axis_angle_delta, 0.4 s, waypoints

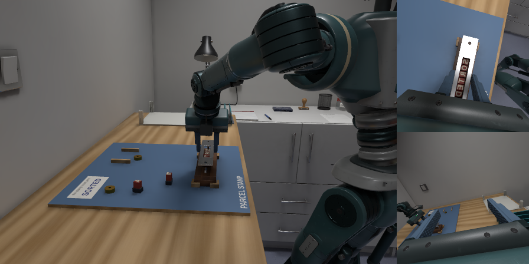R 400 -2 318, 49 87 -7, 87 -49 -4, 110. L 226 407 80, 31 -21 -93, -56 -83 0, 37. Base. Camera -451 830 363, 83 -48 -29, -50 -87 1

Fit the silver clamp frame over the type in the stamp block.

right position: 0.0 0.0 0.0
left position: 0.0 -0.1 -0.8; gripper: 2.8
base: 0.0 0.0 0.0
